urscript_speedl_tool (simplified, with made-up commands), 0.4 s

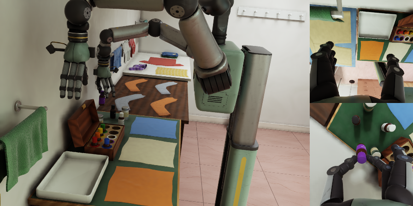R -250 551 1710, -1 100 -1, 68 0 -74, 17, tips 0 -17 144, 23 78 145, 0 18 146, -23 81 144. L -222 310 991, 0 100 0, 9 0 100, 126, tips 0 76 145, 23 -74 147, 0 -74 147, -23 -74 147. Base. Camera 733, 3 33 94, 100 -8 0

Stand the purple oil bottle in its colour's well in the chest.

right: speedl(in_tool([-0.093, 0.173, -0.002, -0.01, 0.00, 0.02]), a=5)
right: rq_move(251)
right: set_thumb([0.000, 0.000, 0.000])
right: set_index([0.000, 0.000, 0.000])
right: set_middle([0.000, 0.000, 0.000])
right: set_ring([0.000, 0.000, 0.000])
left: speedl(in_tool([0.000, -0.001, 0.000, 0.00, 0.00, 0.00]), a=5)
left: rq_move(0)
left: set_thumb([0.000, 0.000, 0.000])
left: set_index([0.000, 0.000, 0.000])
left: set_middle([0.000, 0.000, 0.000])
left: set_ring([0.000, 0.000, 0.000])
set_base([0.000, 0.000, 0.000])
